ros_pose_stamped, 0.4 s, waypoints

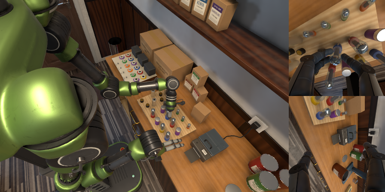R 362 -249 206, 68 -7 -73, 73 -8 68, 126, tips 0 -75 146, 12 74 147, -12 74 147. L 515 -18 105, 4 4 -100, -49 -87 -6, 20, tips 0 19 144, 12 -18 146, -12 -20 147. Base. Camera 160 -416 996, 25 53 -81, 90 -44 -2
right_pose: {position: {x: 0.3621, y: -0.2488, z: 0.2061}, orientation: {x: 0.692, y: 0.624, z: 0.245, w: 0.270}}
right_gripper: {position: 0.1261}
right_thumb: {thumb_x: 0.0000, thumb_y: -0.0749, thumb_z: 0.1456}
right_index: {index_x: 0.0115, index_y: 0.0737, index_z: 0.1467}
right_middle: {middle_x: -0.0115, middle_y: 0.0737, middle_z: 0.1467}
left_pose: {position: {x: 0.5151, y: -0.0185, z: 0.1054}, orientation: {x: -0.967, y: 0.252, z: -0.014, w: 0.027}}
left_gripper: {position: 0.0204}
left_thumb: {thumb_x: 0.0000, thumb_y: 0.0185, thumb_z: 0.1444}
left_index: {index_x: 0.0115, index_y: -0.0177, index_z: 0.1464}
left_middle: {middle_x: -0.0115, middle_y: -0.0202, middle_z: 0.1466}
base: {forward: 0.0000, left: 0.0000, turn_left: 0.000}

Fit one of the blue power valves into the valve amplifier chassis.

right_pose: {position: {x: 0.3618, y: -0.2489, z: 0.2063}, orientation: {x: 0.691, y: 0.624, z: 0.245, w: 0.270}}
right_index: {index_x: 0.0115, index_y: 0.0736, index_z: 0.1468}
right_middle: {middle_x: -0.0115, middle_y: 0.0736, middle_z: 0.1468}
left_pose: {position: {x: 0.5080, y: -0.0063, z: 0.1672}, orientation: {x: -0.945, y: 0.308, z: -0.114, w: 0.012}}
left_gripper: {position: 0.0047}
left_thumb: {thumb_x: 0.0000, thumb_y: -0.0025, thumb_z: 0.1354}
left_index: {index_x: 0.0115, index_y: -0.0007, index_z: 0.1394}
left_middle: {middle_x: -0.0115, middle_y: -0.0022, middle_z: 0.1396}
base: {forward: 0.0001, left: 0.0001, turn_left: 0.000}
